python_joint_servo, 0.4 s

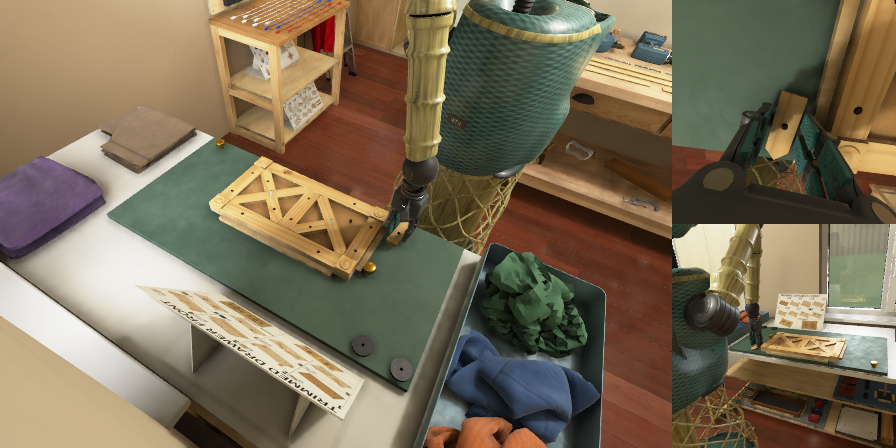R joints 139 -13 32 128 -47 -16 71, 480 60 53, 0 0 -100, 12 -99 0, 39. Torso joints 614. Base. Camera 1118 338 825, -50 -41 -76, -69 72 7
arm.servo_j([2.425, -0.226, 0.553, 2.229, -0.821, -0.274, 1.246])
arm.gripper.move(0.039)
torso.move(0.614)
base.move(0.000, 0.000, 0.000)

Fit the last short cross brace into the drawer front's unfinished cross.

arm.servo_j([2.404, -0.260, 0.529, 2.222, -0.824, -0.238, 1.252])
